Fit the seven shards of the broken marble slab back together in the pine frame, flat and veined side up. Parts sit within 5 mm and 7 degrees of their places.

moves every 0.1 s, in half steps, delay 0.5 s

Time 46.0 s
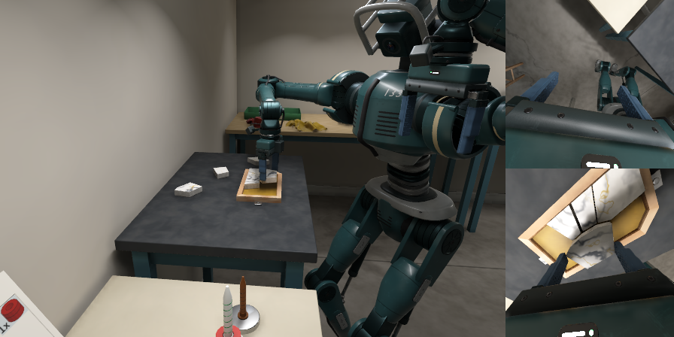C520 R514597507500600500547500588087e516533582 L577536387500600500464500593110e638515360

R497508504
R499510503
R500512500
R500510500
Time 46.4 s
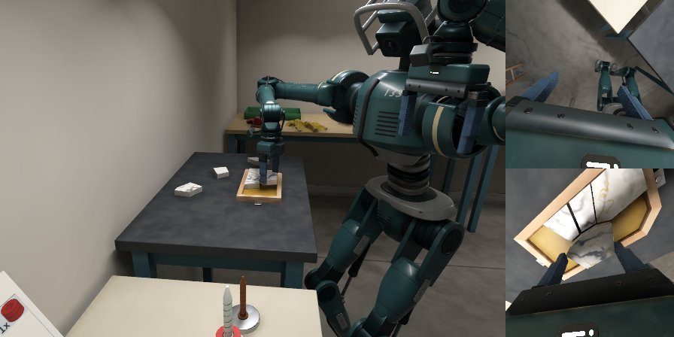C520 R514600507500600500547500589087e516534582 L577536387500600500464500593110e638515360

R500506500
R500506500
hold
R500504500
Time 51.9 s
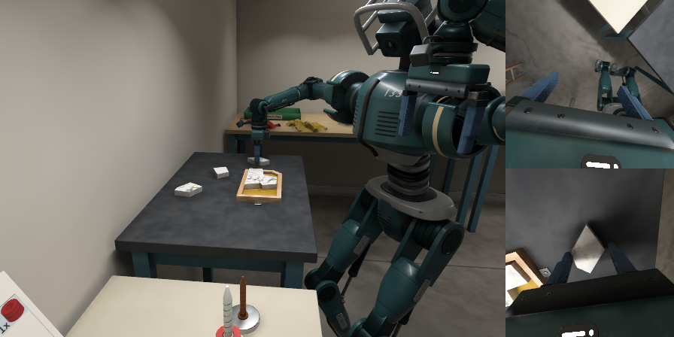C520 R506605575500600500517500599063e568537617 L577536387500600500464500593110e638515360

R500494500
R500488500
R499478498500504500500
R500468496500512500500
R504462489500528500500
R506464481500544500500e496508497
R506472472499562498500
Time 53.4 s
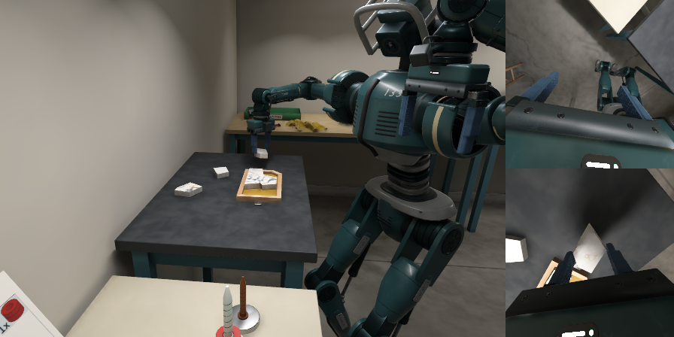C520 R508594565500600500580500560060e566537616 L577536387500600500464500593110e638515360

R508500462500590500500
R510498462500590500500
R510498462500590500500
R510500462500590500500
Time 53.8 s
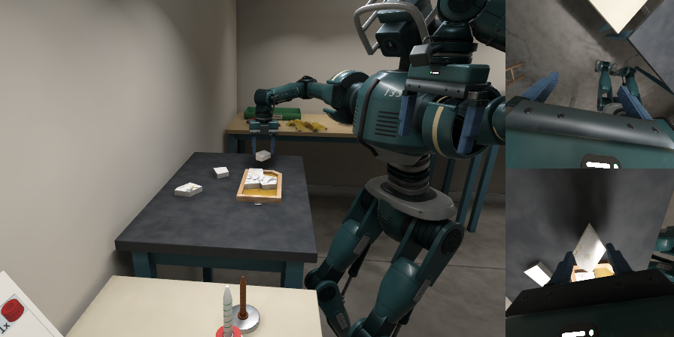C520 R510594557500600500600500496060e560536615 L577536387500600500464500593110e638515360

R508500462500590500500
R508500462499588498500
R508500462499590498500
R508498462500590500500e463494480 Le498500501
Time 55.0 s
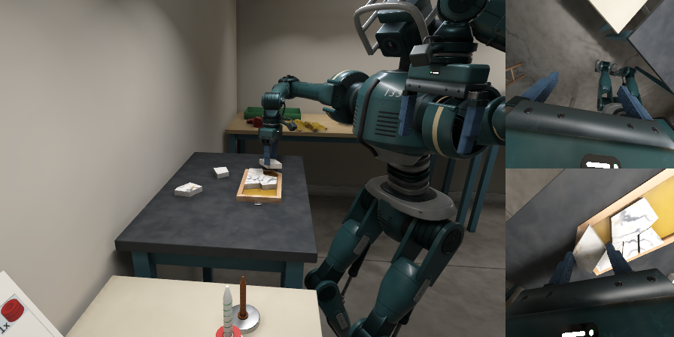C520 R516594531500600500452500413060e539535605 L577536387500600500464500593110e638515360

R499508498
R500506500
R500504500
R500502500
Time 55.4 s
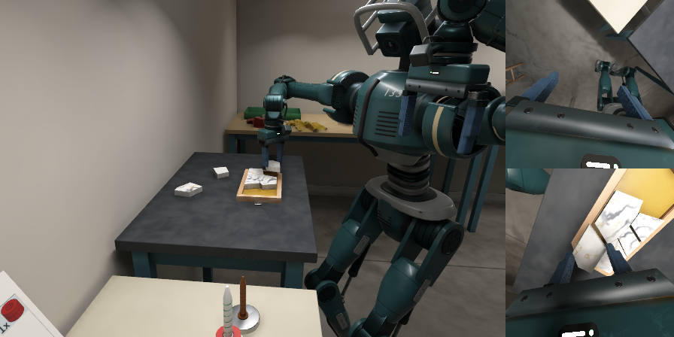C520 R518595527500600500424500435060e534535601 L577536387500600500464500593110e638515360

hold
hold
hold
R496500502
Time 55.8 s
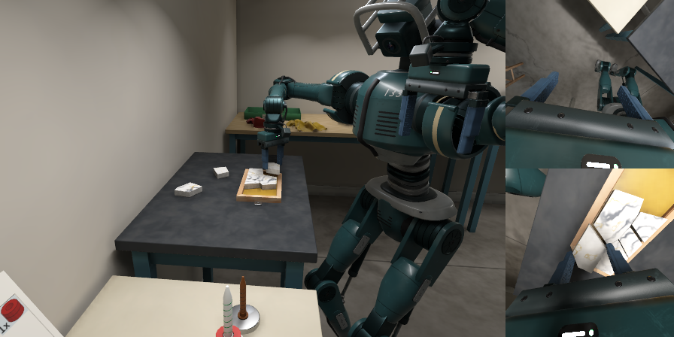C520 R518597527500600500422500437060e533535601 L577536387500600500464500593110e638515360

R491502504
R490504503
R496504500
R500504500
R500508500
R498510501
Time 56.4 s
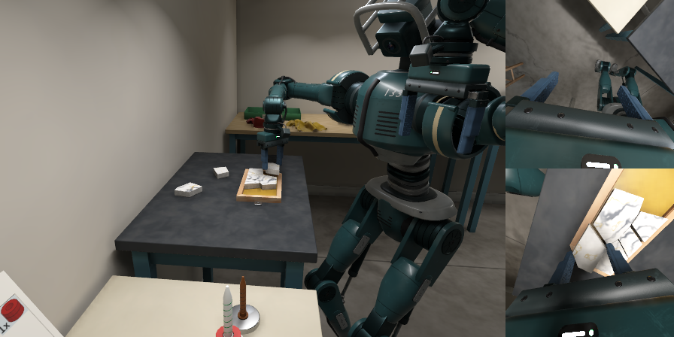C520 R517597527500600500422500437060e533535601 L577536387500600500464500593110e638515360

R497510499
R499510498
R499508498
R500508500
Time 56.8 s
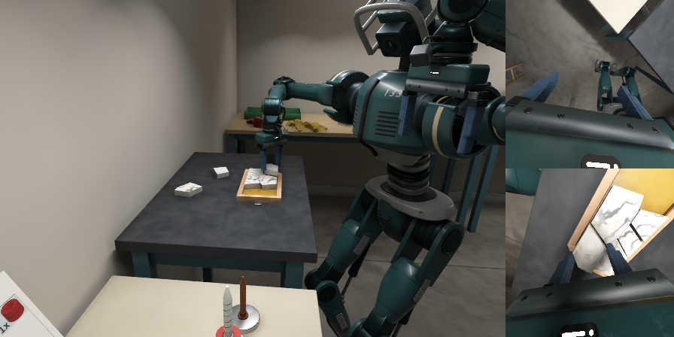C520 R516598527500600500422500437060e533536601 L577536387500600500464500593110e638515360

R500508500
R500506500
hold
R500502500
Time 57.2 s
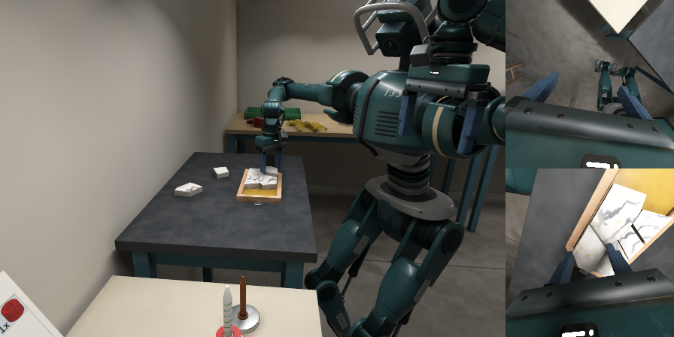C520 R516600527500600500422500437060e533536601 L577536387500600500464500593110e638515360

hold
hold
hold
R500500500501500502510
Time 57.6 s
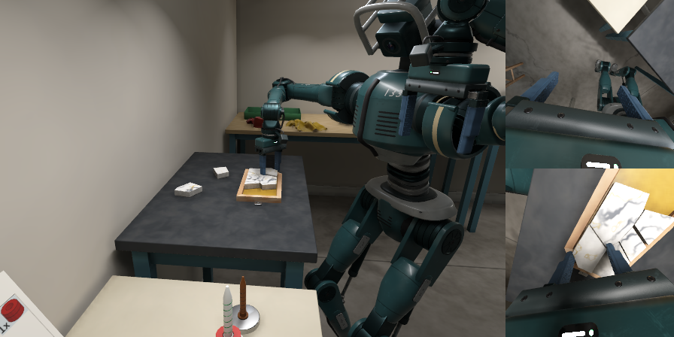C520 R516602527500600500422500437060e533537601 L577536387500600500464500593110e638515360

hold
hold
hold
hold
R500500500502500499493
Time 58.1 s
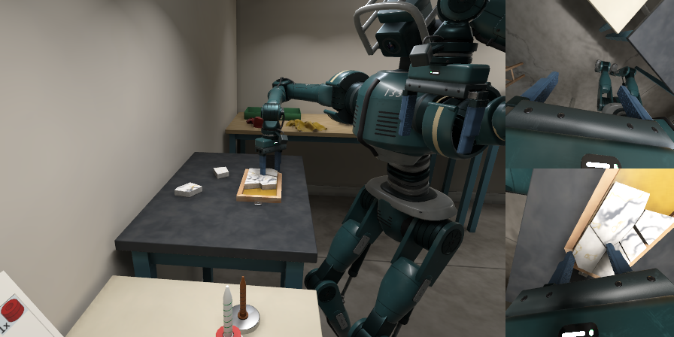C520 R516602527500600500422500437060e533537601 L577536387500600500464500593110e638515360

hold
hold
hold
R498496501e503492501 Le500500500
R496490502498500501506e504490503
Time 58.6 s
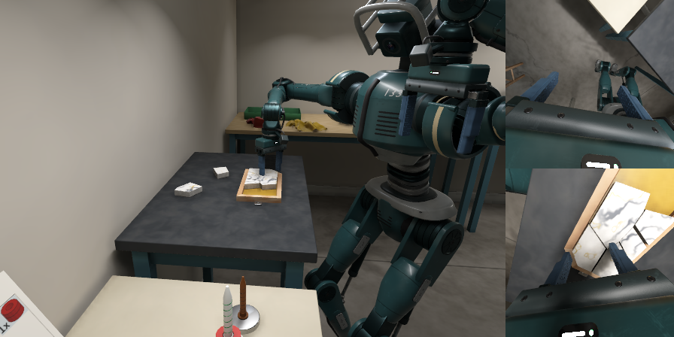C520 R516602527499600500422500437069e533537600 L577536387500600500464500593110e638515360

R484482503498504501500
R466478508499508498500
R440478514502514499500
R418482520500520500500
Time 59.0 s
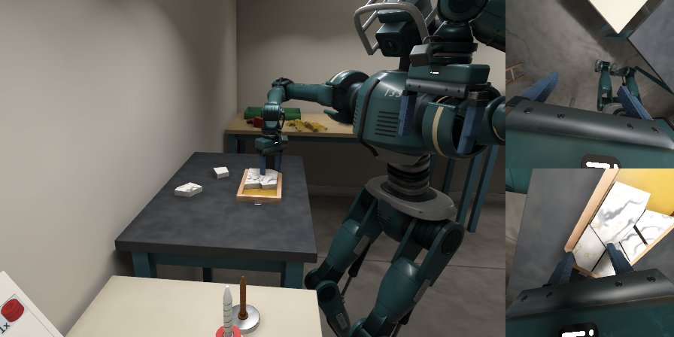C520 R516602527500600501422500437063e532537600 L577536387500600500464500593110e638515360

R404490523500524500500
R397498526500526500500
R395504527501526502500
R399508525501524502500
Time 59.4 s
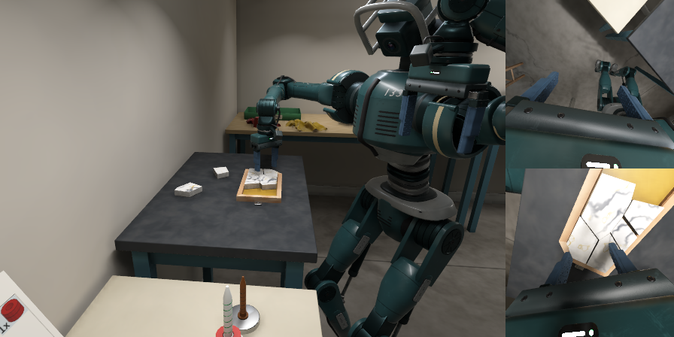C520 R510598528500600500420500440069e533535601 L577536387500600500464500593110e638515360

R414510520501520502500e473496473
R434512515501516502500
R460508509501510502500
R482504504
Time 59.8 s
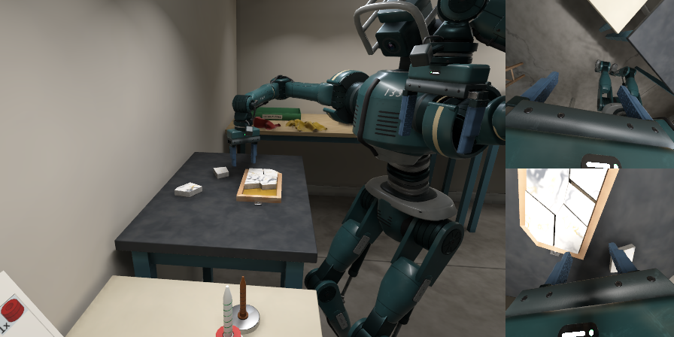C520 R489596533501600500410500456069e530534598 L577536387500600500464500593110e638515360

hold
hold
hold
R497508504500502500497
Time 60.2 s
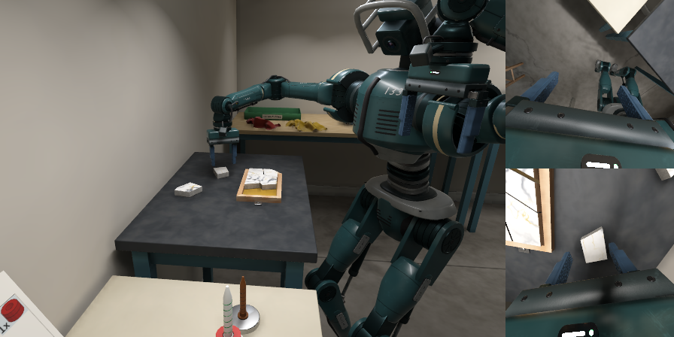C520 R472598537500600500405500469069e524534593 L577536387500600500464500593110e638515360

R494514505
R494520505
R496522504500502500500
R497522504
R499518503500500500490
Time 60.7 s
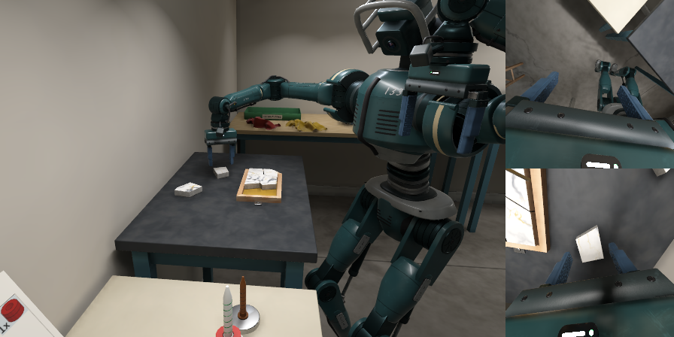C520 R470599538500600500405500470069e523534592 L577536387500600500464500593110e638515360

R500512500
R500508500
hold
hold
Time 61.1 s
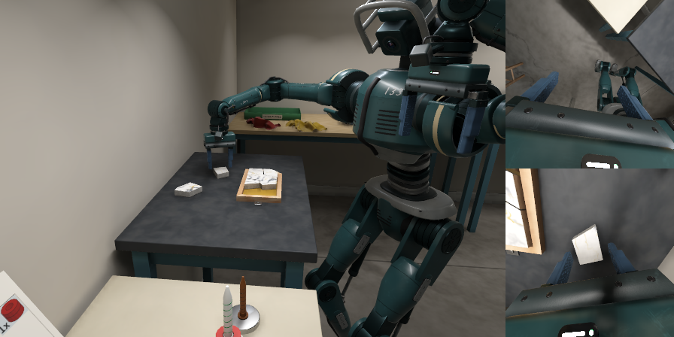C520 R469603539500600500404500471066e523536591 L577536387500600500464500593110e638515360

R500500500500500500489
hold
hold
hold
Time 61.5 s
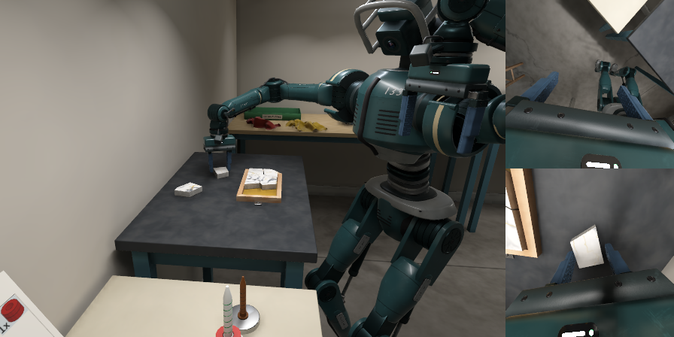C520 R469606539500600500404500471056e523536591 L577536387500600500464500593110e638515360

hold
hold
R500494500
R502488499
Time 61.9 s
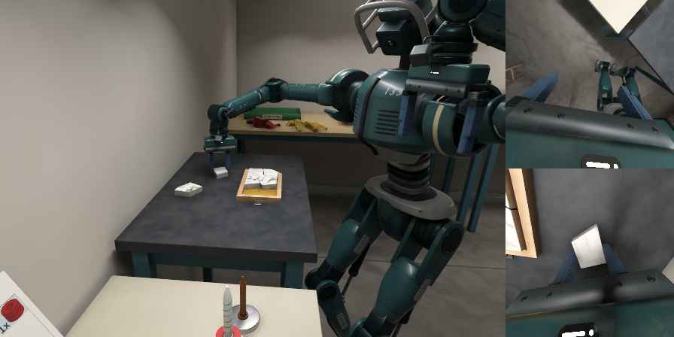C520 R469606539500600500404500471048e523537591 L577536387500600500464500593110e638515360

R503476496500496500500
R505468493500490500500
R514462484500474500500
R523462473500456500500
R534470461500438500500
R541480451500426500500e494490492 Le501500502
R545490447500418500500e489492487
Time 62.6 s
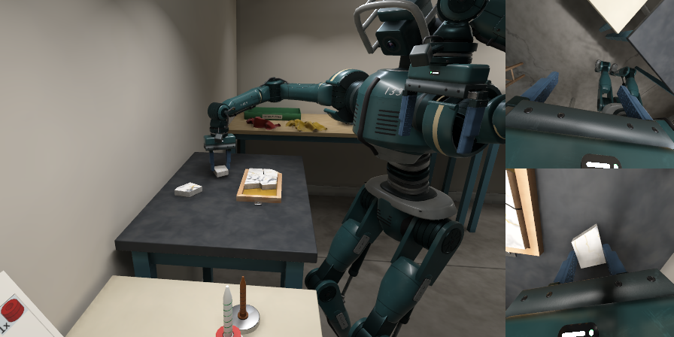C520 R469603539500600500405500470048e523536591 L577536387500600500464500593110e638515360

R546496448499416498500e488498486
R546500448499416498500e488494486
R545500447500414500500
R545498447500414500500
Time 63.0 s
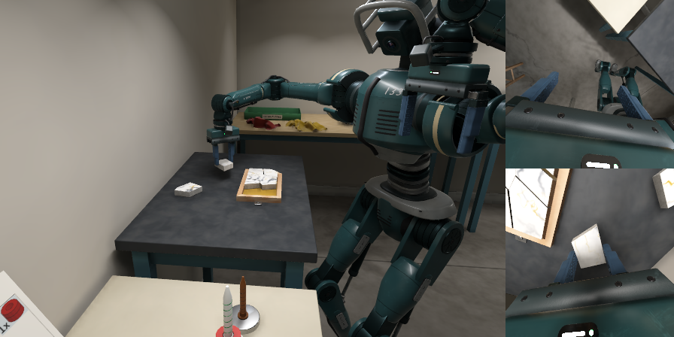C520 R474596533500600500419500442048e523534591 L577536387500600500464500593110e638515360

R545500447499416498500
R548500447499416498500
R546500448500416500500
R545500447498414501500
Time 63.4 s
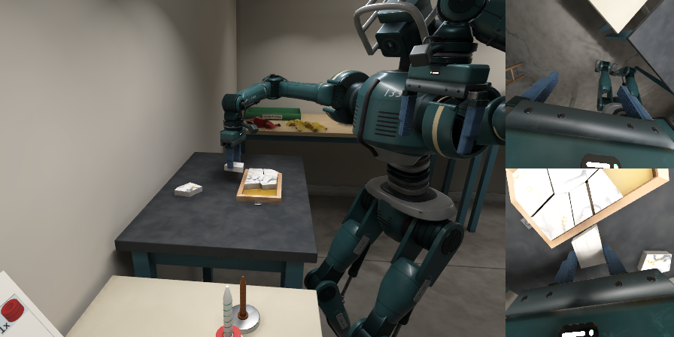C520 R485594522500600500470500405048e521533588 L577536387500600500464500593110e638515360

R545500447497416499500e479494461
R546500448499416498500e478490455
R543498452500420500500
R536500460500434500500
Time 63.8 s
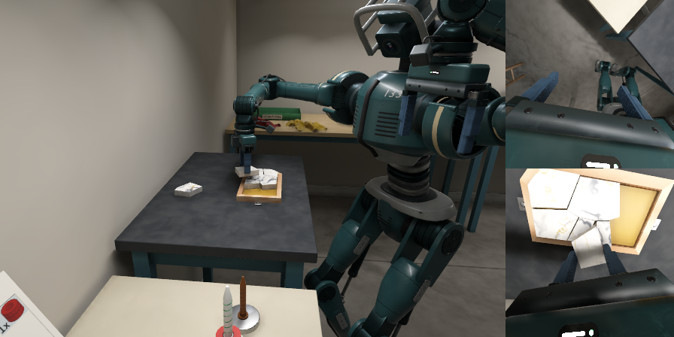C520 R495594510500600501534500406048e516533582 L577536387500600500464500593110e638515360

R527502469500450500500
R517504480500470500500
R508506489500486500500
R503510496499494498500
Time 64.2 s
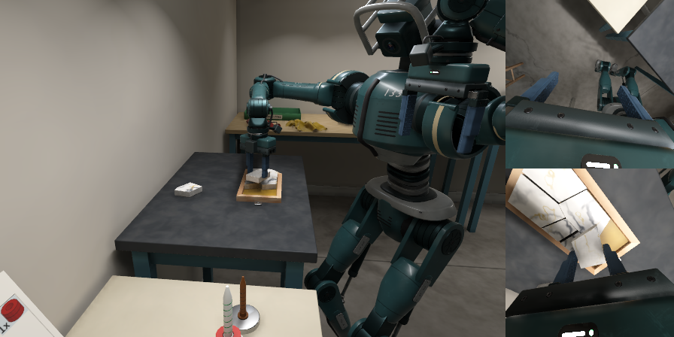C520 R505594498500600500584500446048e511532574 L577536387500600500464500593110e638515360

R500510500
R498508501
R500504500
hold
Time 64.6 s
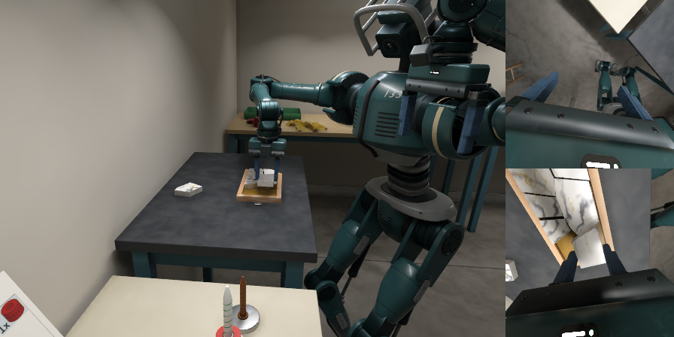C520 R511595491499600500598501483048e508532567 L577536387500600500464500593110e638515360

hold
R502500499
R505502497
R509502496501502502500
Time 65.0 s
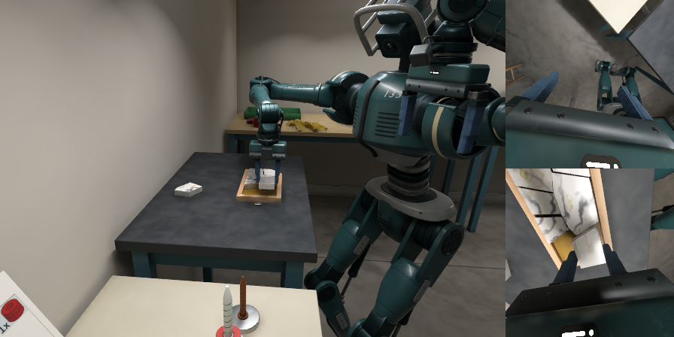C520 R512597491500600500599500485048e508533566 L577536387500600500464500593110e638515360

R507504496
R502504499500500500500
R500506500
R500510500
R501510502
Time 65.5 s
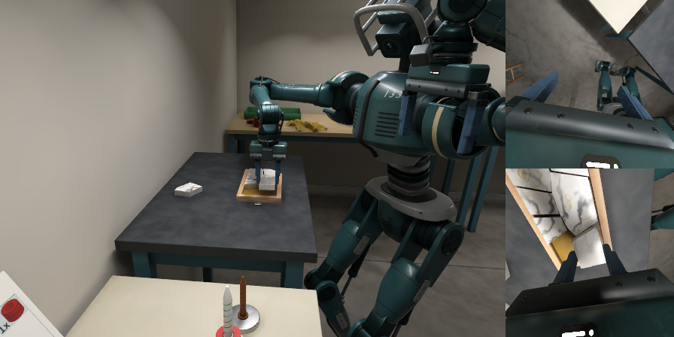C520 R512597490500600500599500485048e508533566 L577536387500600500464500593110e638515360

R499510503
R499510503
R500510500
R500510500
